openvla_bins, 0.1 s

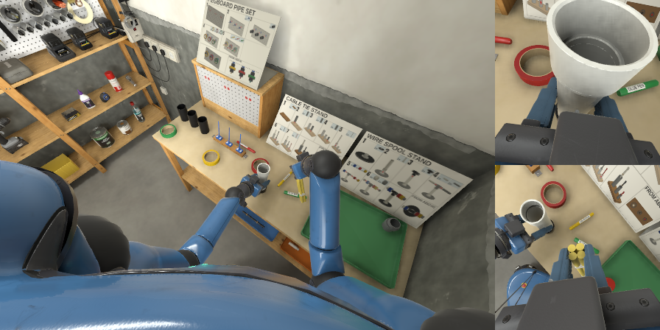R 188 11 726, -4 5 100, 92 -39 6, 21. L 73 69 962, 56 -24 79, 75 56 -36, 52. Base. Camera 943, 0 -55 -84

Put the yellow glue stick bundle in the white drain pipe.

113 113 121 141 122 137 1 128 128 128 128 128 128 113 128 128 128
